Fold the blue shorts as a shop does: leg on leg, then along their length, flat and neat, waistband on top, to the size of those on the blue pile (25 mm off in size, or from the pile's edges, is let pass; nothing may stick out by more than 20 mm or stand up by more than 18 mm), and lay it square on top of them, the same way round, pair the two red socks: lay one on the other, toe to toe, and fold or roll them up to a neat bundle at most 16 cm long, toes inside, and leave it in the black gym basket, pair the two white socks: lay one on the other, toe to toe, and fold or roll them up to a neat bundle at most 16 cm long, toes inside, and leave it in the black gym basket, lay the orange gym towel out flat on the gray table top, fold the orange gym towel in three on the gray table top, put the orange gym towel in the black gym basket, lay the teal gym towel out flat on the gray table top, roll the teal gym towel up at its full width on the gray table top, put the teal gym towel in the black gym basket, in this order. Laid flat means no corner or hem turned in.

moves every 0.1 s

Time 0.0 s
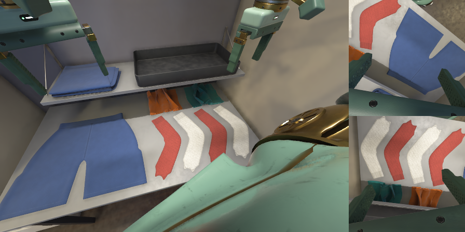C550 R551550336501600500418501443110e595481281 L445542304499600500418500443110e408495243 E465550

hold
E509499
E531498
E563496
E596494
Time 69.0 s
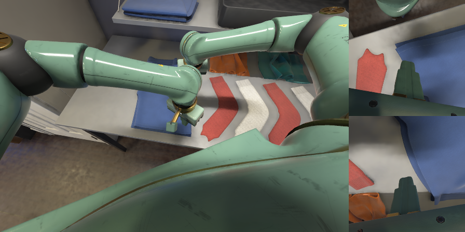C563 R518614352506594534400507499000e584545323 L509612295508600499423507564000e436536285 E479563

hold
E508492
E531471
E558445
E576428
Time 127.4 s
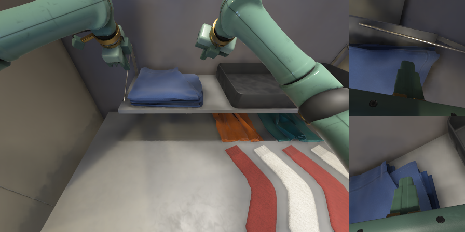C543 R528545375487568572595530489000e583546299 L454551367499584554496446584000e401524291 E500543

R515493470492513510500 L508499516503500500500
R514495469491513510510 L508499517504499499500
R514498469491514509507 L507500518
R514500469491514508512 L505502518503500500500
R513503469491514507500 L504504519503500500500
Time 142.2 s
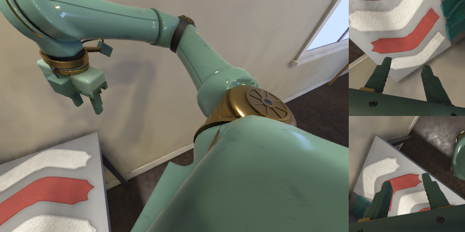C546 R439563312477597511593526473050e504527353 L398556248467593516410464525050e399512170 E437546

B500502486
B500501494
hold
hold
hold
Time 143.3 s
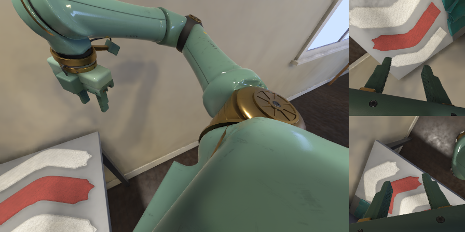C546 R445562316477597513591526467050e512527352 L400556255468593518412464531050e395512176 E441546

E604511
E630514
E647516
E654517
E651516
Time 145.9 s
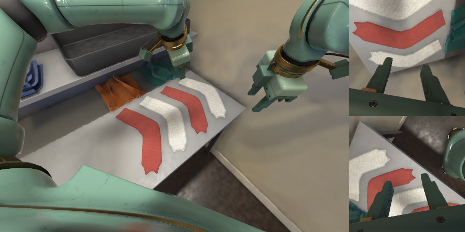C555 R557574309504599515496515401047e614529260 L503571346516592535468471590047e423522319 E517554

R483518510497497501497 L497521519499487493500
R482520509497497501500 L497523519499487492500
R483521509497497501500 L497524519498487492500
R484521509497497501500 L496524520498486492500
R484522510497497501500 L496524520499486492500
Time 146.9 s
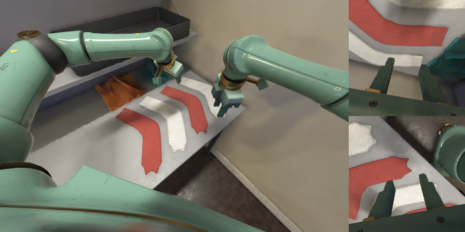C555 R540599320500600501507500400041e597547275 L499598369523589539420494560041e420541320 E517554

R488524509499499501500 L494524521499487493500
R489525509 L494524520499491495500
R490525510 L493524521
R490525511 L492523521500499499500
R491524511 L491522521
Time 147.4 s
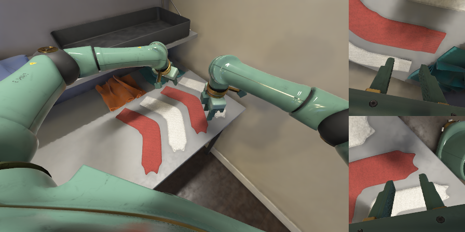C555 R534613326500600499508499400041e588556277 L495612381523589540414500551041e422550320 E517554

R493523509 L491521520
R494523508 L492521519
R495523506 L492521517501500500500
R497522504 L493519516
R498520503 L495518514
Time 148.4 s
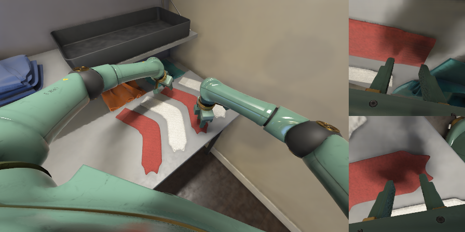C555 R531635330500600500508500400041e579569276 L489634396524588540414500551041e434563319 E517554

R500507499 L500508502
hold
R500499500
hold
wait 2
R500502499 L500501499
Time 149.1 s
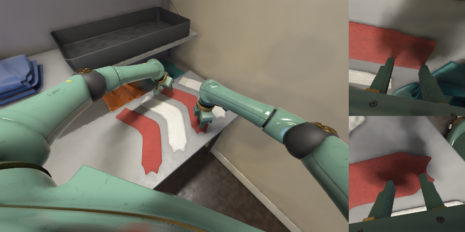C555 R531637330500600500508500400041e578571276 L489636396524588540414500551041e435564318 E517554

R500506499 L500506499
R500510500 L500509500
R500511500 L500509500
R499508499 L500508500
R500505499 L500505499
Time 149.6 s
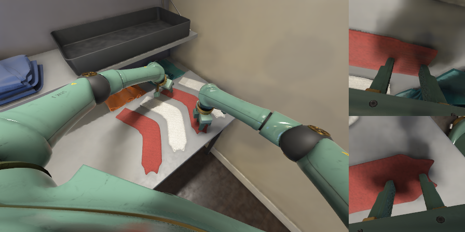C555 R531642330500600500508500400041e577573276 L489640396524588541414500551042e438566318 E517554

R500503500 L500504499500500500497
R500502500
R500502500 L499503499
hold
R500502500499500500492 L500503499500500500495
R500502501 L501503498
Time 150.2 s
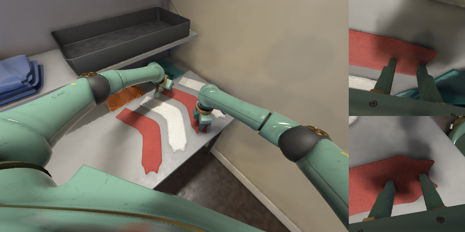C555 R531642330500600500508500400039e576573276 L489640397524588541414500551034e437567318 E517554

R500502502500500500490 L502503498499500500494
R500502503 L502502498
R500502503500501500494 L502502498499500500495
L503503498
R500502502500500500496 L503503498500500500495
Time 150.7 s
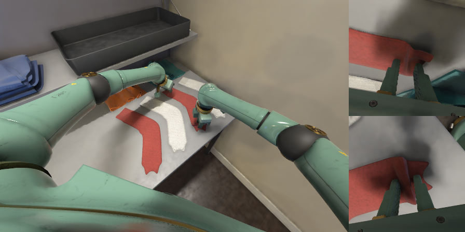C555 R531642332500600500508500400023e575573276 L490640396524588541414500551024e438567318 E517554

R500502503 L503502497
R500502502500500500494 L502503498499500500495
R500501502 L502503498
R500502502499500500496 L502503498500500500495
R500502503 L502502498
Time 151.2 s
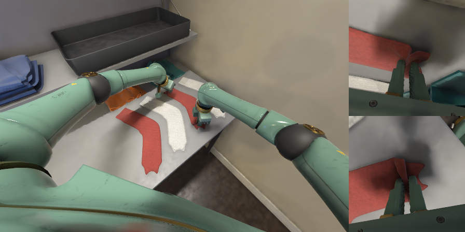C555 R531642333500600500508500400009e574573277 L491640395524588541414500550010e438567318 E517554

R500502503500500500497 L502503498499500501497
R500502503 L503503498
R500502502 L503503497
R500502502 L503503498
R500502502
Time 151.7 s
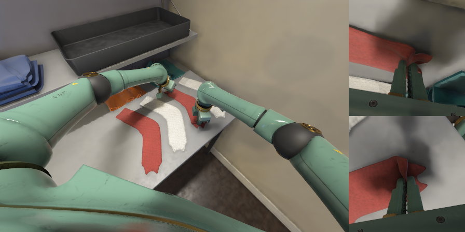C555 R531642334500600500508500400004e572572277 L492640395523588541414499550005e439567318 E517554

hold
hold
hold
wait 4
R501496499 L501496497
R502488498 L502489496
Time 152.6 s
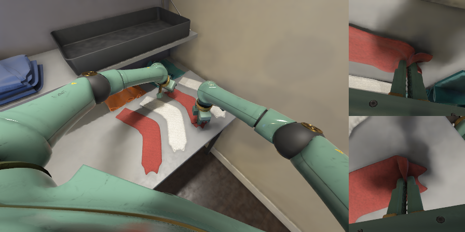C555 R531641334500600500508500400004e573572277 L493638394523588541414499550005e438566318 E517554

R503482497 L503482496
R503479496 L504478495
R504476495 L504476494
R506475494 L506475494
R507473493 L508473492
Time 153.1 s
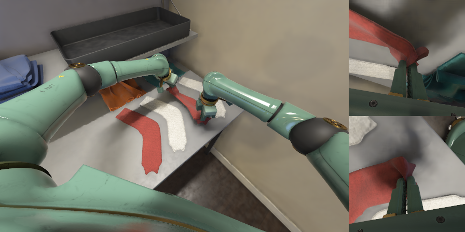C555 R533628332500600500508500400004e580567277 L496626391523588541414499550005e433560319 E517554

R508472491 L509472490
R508472490 L508472490
R507473490 L507473490
R504474490 L504474490e492485502
R501475490 L501475491e490484501
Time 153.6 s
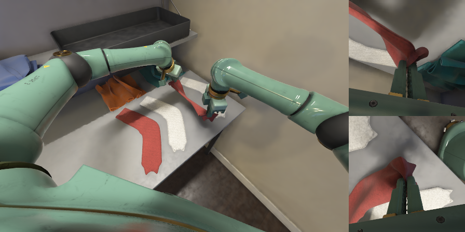C555 R536613326500600500508500400004e588559276 L499611385523588541414499550005e428553321 E517554

R498477490 L498478490
R497480490 L497480490
R496483490 L497483490
R496486491 L496486492
R498492495 L498492495
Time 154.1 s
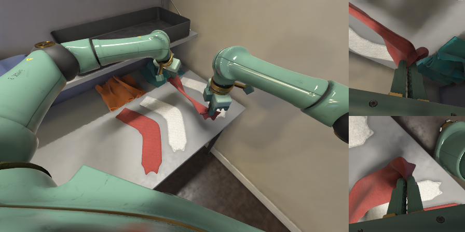C555 R535604322499600500508500400004e592552277 L497602381523588541414499550005e423547321 E517554

hold
hold
hold
hold
hold
hold
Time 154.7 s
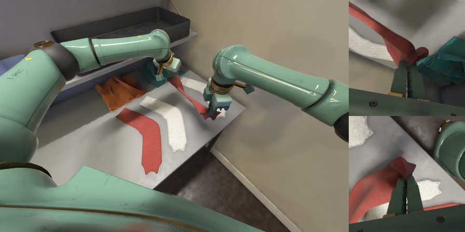C555 R535604322500600500508500400004e592551277 L497601381523588541414499550005e423547321 E517554

hold
B498501500
B489504500
B476508500
R498497496501500499500 B464513499
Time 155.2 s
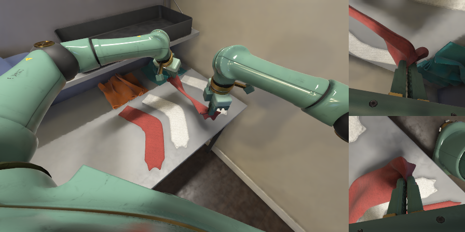C555 R535604321499600499508500400004e592551278 L497602380523589540414499550005e424547322 E517554

R498497496 B456516499
L498498498 B455516500
B461514500
B472510500
B486505500
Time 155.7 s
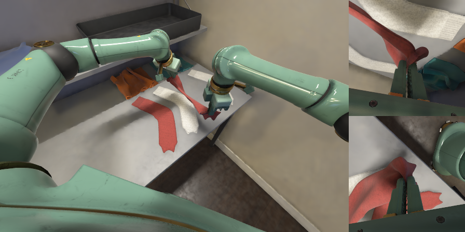C554 R535603322500600501508500400004e592551278 L497601381523588541414500550005e424547322 E517554

hold
hold
hold
hold
hold
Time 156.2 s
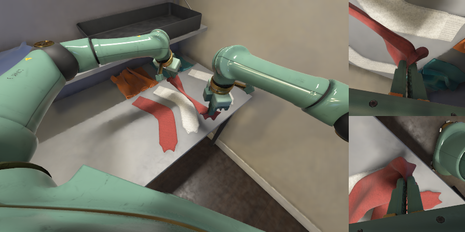C555 R535604322500600500508500400004e592551277 L497601381523588541414499550005e423547321 E517554

hold
hold
hold
hold
hold
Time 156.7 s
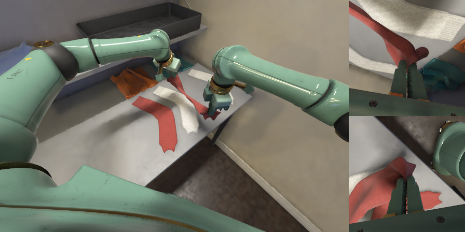C555 R535604321500600500508500400004e592551277 L497601381523588541414499550005e423547321 E517554

hold
hold
hold
R495499498 L495499498
R491499497 L490499497
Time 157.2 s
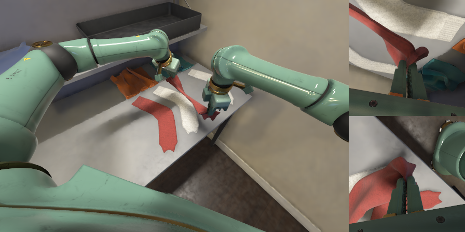C555 R533604321500600500508500400004e591551277 L496601380523588541414499550005e422547320 E517554

R488500496 L488500497
R486500496 L487500497
R486500496 L486500496
R486501495 L485501496
R484501495 L485501496
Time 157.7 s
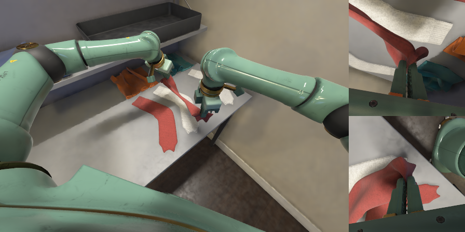C555 R526604319500600500508500400004e587551279 L488602379523588541414499550005e415547318 E517554

R484502495 L484501496
R483502495 L483502496
R483502495 L483503496
R483503495 L483503496
R484504495 L483503496
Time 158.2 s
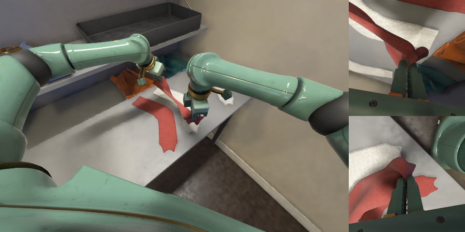C555 R517606317500600500508500400004e581551282 L479603377523588541414499550005e407547315 E517554

R484504495 L484504495
R484505495500499501500 L484505495
R484508495 L484508496
R485511496 L485511496
R486515497 L486514496
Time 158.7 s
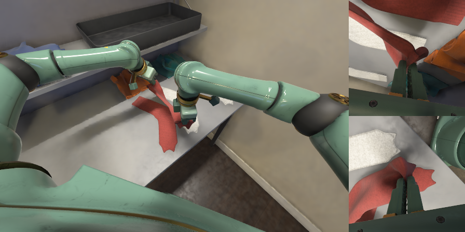C555 R508611315499600500509500400004e574554283 L470608374523588541414500550005e400549311 E517554

R487517496 L486517496
R487518496 L487518497
R487518497 L487518497
R487517497 L487517497
R488516497 L487516497
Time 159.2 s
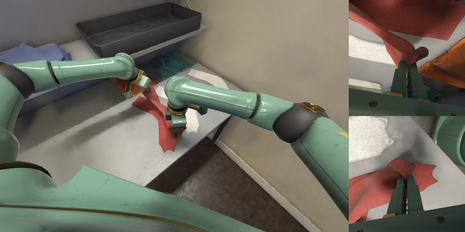C555 R501621313499600500509500400004e567561283 L463618373523588540414500550005e395552307 E517554

R488515497 L487515497
R488515497 L488515497
R489514498500501500500 L489515497
R490514498 L490514498
R491514498 L491514497
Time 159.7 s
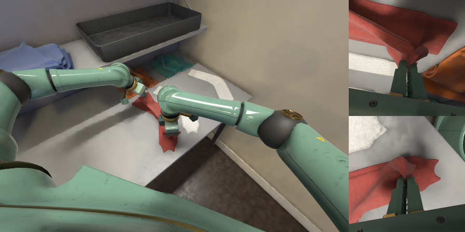C555 R495629312500600500508500400004e560566282 L457627372523589540414500550005e393555304 E517554

R492513498 L492513498
R494512498 L493512498e499501499
R494512498 L494512498
R495512498 L495511498
R496511498 L496511498
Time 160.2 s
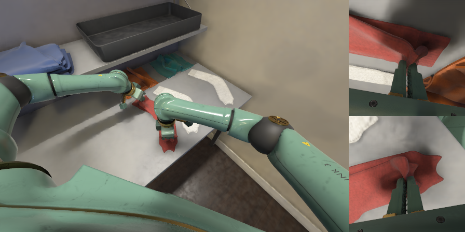C555 R492636311500600500508500400004e556570280 L453634371523588540414500550005e392557303 E517554

R497510498 L497510498
R497508498 L497508498
R499505499 L498504499
hold
hold
hold
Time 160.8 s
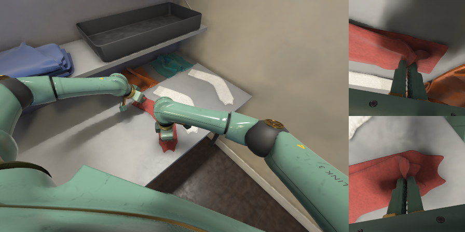C555 R491639311499600500508500400004e555572279 L452637371523588540414500550005e392558303 E517554

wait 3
L500500499
R500501499 L500502500
R500503499 L500504500
R500504500 L500505499
R499504500 L500505499
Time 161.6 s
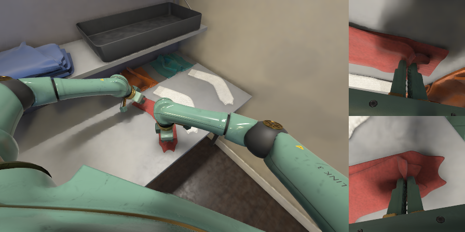C555 R491641311499600500508500400004e554573279 L452639371523588540414500550005e392559303 E517554

L500502500
R500501500500500500505 L500499500500500500505
R501500499 L499499500
R501500498500500500506 L498499501500500500505
R501500497 L498499501
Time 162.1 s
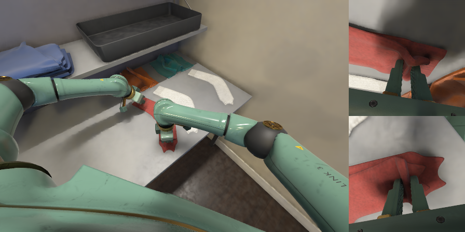C555 R491641310499600500508500400014e554573279 L452639371523588540414500550014e392559303 E517554

R500500497500500500506 L498500501500500500505
R500500497 L498500501
R500500497500500500505 L498500501500500500505
R500500496 L497500502
R500500497500500500505 L497500501501500500506
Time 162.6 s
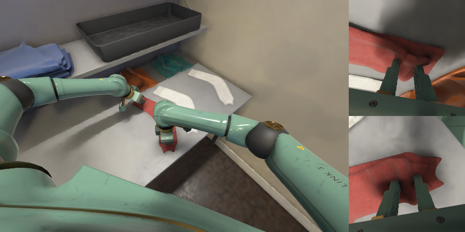C555 R491641308499600500508500400029e555573278 L450639372523588541414500550030e392559303 E517554

R500500497 L497500501
R501500497500500500506 L498500501500500500505
R501500497 L498500501
R501500497500500500505 L498500501500500500505
R500500497 L497500502
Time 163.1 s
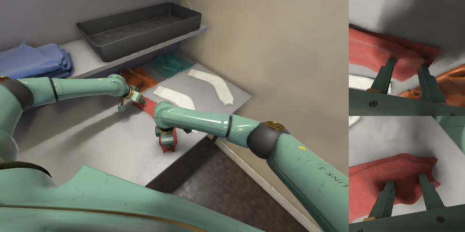C555 R491641307499600500508500400040e556573278 L449639372523588541414500550040e392559302 E517554

R500500497
L499500500
L499500500
hold
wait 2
R500491499 L500497500
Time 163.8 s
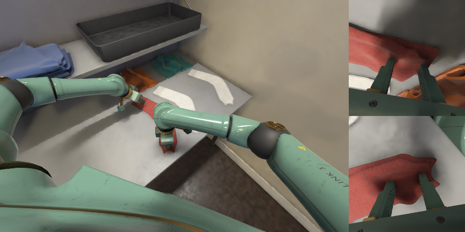C555 R491641307499600500508500400040e556574278 L449639373523588541414500550040e392559302 E517554

R500482499 L500493500
R500478500 L501490499
R500477500 L501489499
R503478500500502499500 L501488499
R506478501500504499503 L501487498
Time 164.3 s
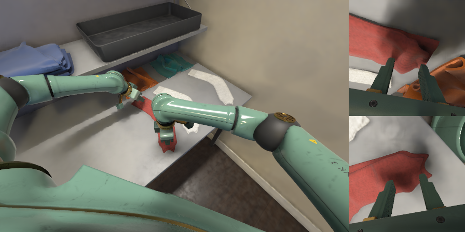C555 R491630307500600500507500400040e559567281 L449634372523588541414499550040e390557302 E517554

R512479502500505500500 L501487498499501501500
R519480504499505500500 L502487497498502502503
R527479506499505500500 L502487496498502502500
R533480508500506500504 L502486495498502502500
R538481509500506500500 L502486493497502503500
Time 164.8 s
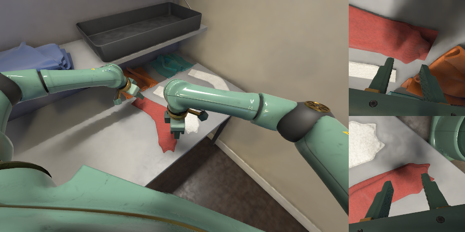C555 R503618309500600500496500400047e571559283 L450627371522590538415498553043e389553302 E517554

R542481509499506499500 L503486493497503503500
R545481509500507499500 L504487492497503503500
R544482507500507500503 L503487491498502503503
R541482506499507500500 L503487489498502502500
R538481505499507499500 L504487488497503502500
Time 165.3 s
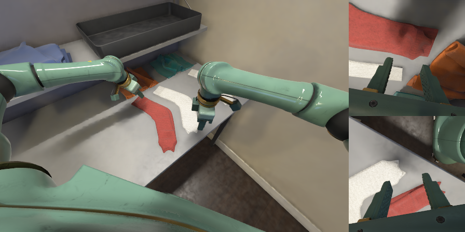C555 R527608314500600500483500401050e589551278 L451620366519593533418497557046e388550302 E517554

R535482503500507499500 L504488488497503503500
R535482502500507500500e524490487 L504488488497502503500
R533484502500508500500 L504489487497502502500
R531485501500508500500 L504490486497503502503
R529486500499507499500 L504491488498502502500
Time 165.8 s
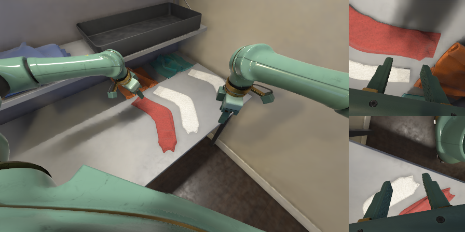C555 R546599315500600500469500405050e603545271 L454614359516595527421496561049e388547302 E517554

R528487499499506499500 L504492488498502502500
R526489499500506500500 L504493488498502502500
R524489499500505500500 L504493489498502502500
R520491499500505500500 L504494490
R517493499500504500500 L503496491499501501500
